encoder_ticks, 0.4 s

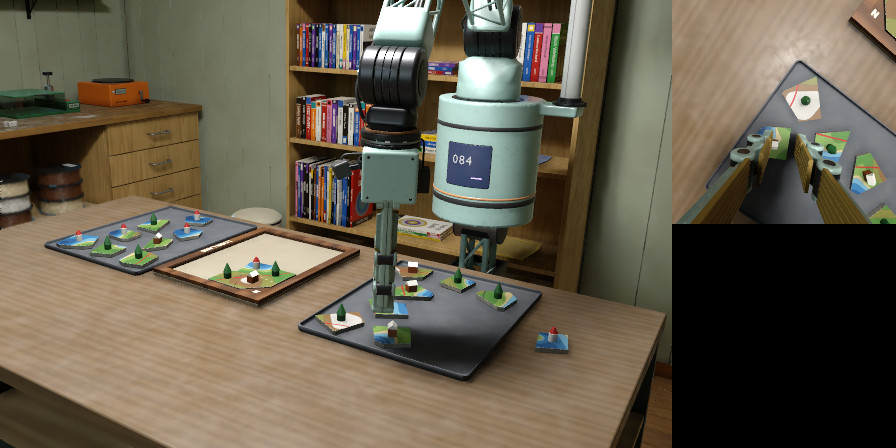R joints -12 63 74 -1 44 73, 958 194 879, -1 -1 -100, -87 -49 2, 36. Torso joints 239. Camera 1838 663 1298, -81 -51 -29, -54 84 2
1912,2759,2890,2038,2553,2883,36,239

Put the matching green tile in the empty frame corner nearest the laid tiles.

1900,2766,2879,2049,2545,2895,36,239
